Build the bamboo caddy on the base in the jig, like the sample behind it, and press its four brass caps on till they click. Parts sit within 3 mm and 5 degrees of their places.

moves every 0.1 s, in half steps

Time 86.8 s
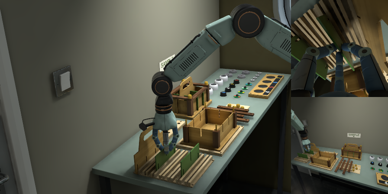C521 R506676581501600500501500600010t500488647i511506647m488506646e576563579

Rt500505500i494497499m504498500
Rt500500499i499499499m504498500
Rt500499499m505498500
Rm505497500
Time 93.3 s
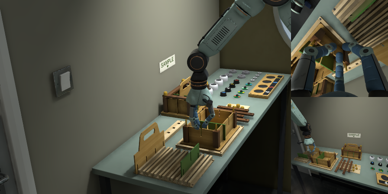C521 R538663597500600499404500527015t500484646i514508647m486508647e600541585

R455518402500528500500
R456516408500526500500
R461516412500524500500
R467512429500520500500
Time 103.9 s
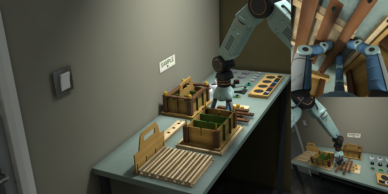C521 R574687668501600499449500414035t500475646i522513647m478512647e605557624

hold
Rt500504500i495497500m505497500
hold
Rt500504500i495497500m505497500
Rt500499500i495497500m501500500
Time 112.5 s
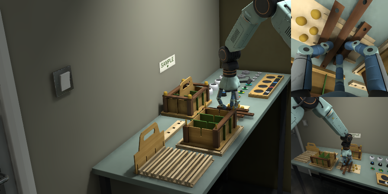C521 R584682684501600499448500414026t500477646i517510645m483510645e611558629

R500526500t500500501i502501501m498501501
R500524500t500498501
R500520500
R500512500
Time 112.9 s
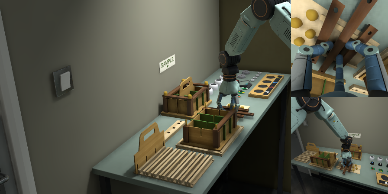C521 R584687684501600499448500414031t500476646i520512647m480512647e610560631

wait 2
R500500500
hold
Rt500505500i496497500m505497500
hold
Rt500499500i495497500m505497500
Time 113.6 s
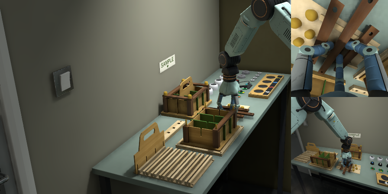C521 R584687684501600499448500414027t500478647i519511647m482511647e610561632

Rt500499499i500500499m506496499
Rm506496499
Ri499499499m501499499
Rt500505499i494496498m503497498
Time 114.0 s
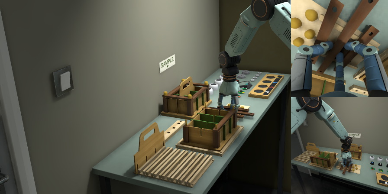C521 R584687684501600499448500414025t500475646i518510646m486509647e610561632

Rt500509497i490494496m507495495
R500492500t500509497i491494496m508494495
R500480500i494495497
R499456498i495495497m506494497
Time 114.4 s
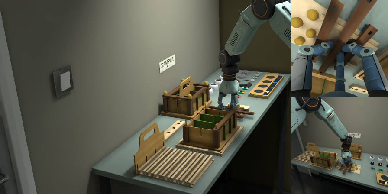C521 R584685684501600499448500414017t500477646i511508644m490508644e610560631

R498426496500502500500
R487412487500514500500
R466418468499534498500
R448434450499550498500
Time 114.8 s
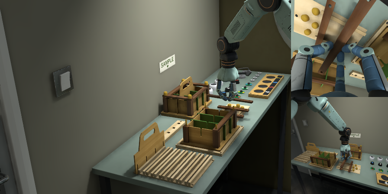C521 R580668681501600500438500421016t500477647i510508644m491508644e613551622

R437454440498558496500
R436470438496562497500
R433474437499566498500
R436476438499564498500
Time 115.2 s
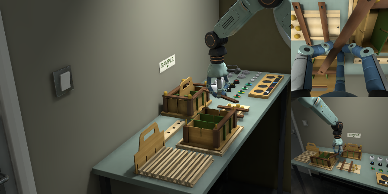C521 R566660667503600499410502457016t500477647i510508644m492508644e609547613

R433474437498564496500i498495499m502494498
R434474439498566496500
R436474438501566497500
R437476437501564497500
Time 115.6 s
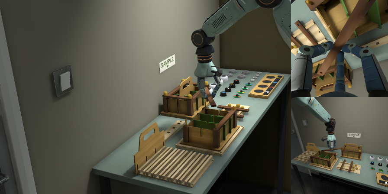C521 R554655655505600497400505499016t500476647i510508645m491508645e605545606

R435476436501564497500
R441496444500558496500
R454530458501546497500
R471548472499530498500
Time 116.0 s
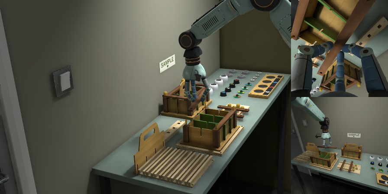C521 R540655641507600497411507546016t500476647i510508645m491508645e599548603

R487542488500512500500
R497526499i498494498m502493498
R500510500
R502502499498500501500
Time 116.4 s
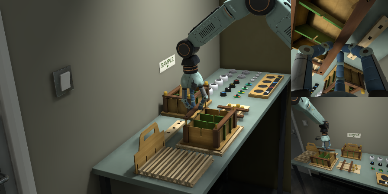C521 R538661640507600497414508551016t500476647i510508645m491508645e596550603

hold
R501500502
R500494500
R500484500
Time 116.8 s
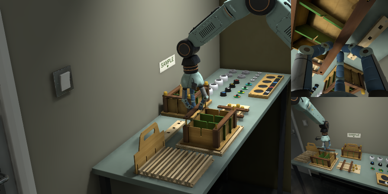C521 R539660640506600496414508551016t500476647i510508645m491508645e596550604

R500472500498500496500
R498462501494500492500
R496470502489502483500
R496490504482502473500
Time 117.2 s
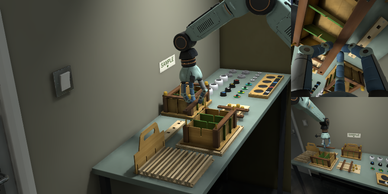C521 R539653640513599492415515551016t500476647i510508645m491508645e596551604

R496514504481500471500
R496532504483500475500
R498538501487502484500
R500532500494502492500
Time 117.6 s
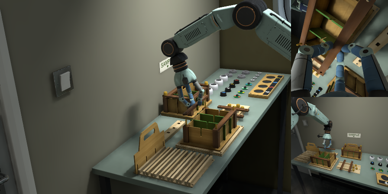C521 R538659640530593480420536548016t500476647i510508645m491508645e586564611

R500520500
hold
hold
Ri499495498m501493497
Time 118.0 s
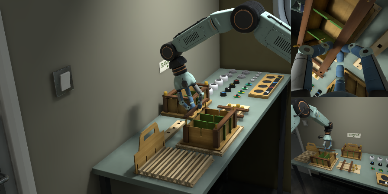C521 R538661640531593479421538548016t500476647i510508645m491508645e585566611

hold
R500496500
R500486500i497496498m504496498
R502474499505500506500
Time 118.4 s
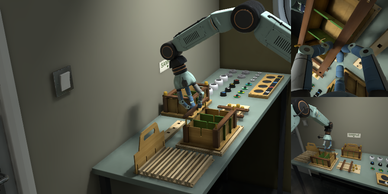C521 R538660640531593479421538548016t500476647i510508644m491507644e586566611

R502466499511500517500
R502478499513500522500
R502508499516500523500
R502528499513500518500
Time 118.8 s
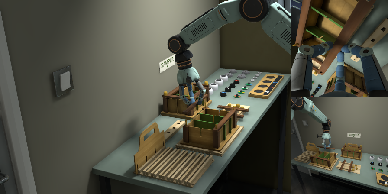C521 R538657640517598488416521551016t500476647i510508644m492508644e592555607

R502528499
R500520500
R498508501501500502500
hold
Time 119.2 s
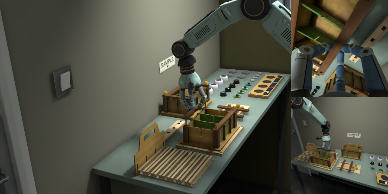C521 R538661640513599491416516551016t500476647i510508644m492508644e593554606

hold
hold
R500502500499500498500
R500504500499500494500
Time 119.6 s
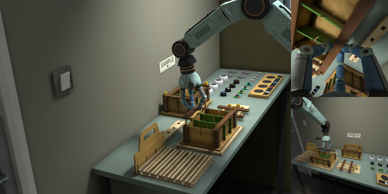C521 R538661640513599491416516551016t500476647i510508644m492508644e593555606

R500508500499500494500
R500510500
R500510500
R500510500m503494497
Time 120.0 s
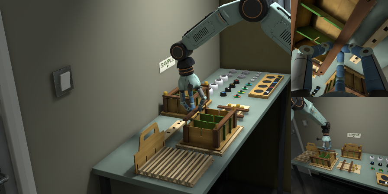C521 R538663640516598491416518551016t500476647i510508644m492508644e591556607

R500512500
R500512500
R500512500
R500512500
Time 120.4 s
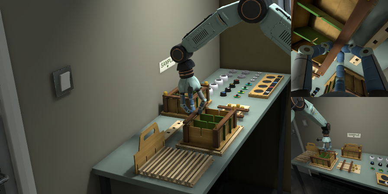C521 R538666640516598491416518551015t500476647i509508644m492508644e590558607

R500510500
R500510500
R500510500
R500512500
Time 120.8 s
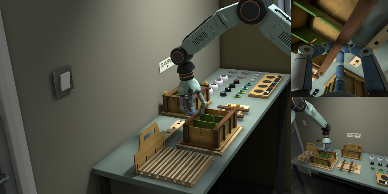C521 R538668640516598491416518551015t500476647i509508644m492508644e590559608

R500512500
hold
hold
Rt500507497m501496498
R500500500t500503499i499498499m501498499
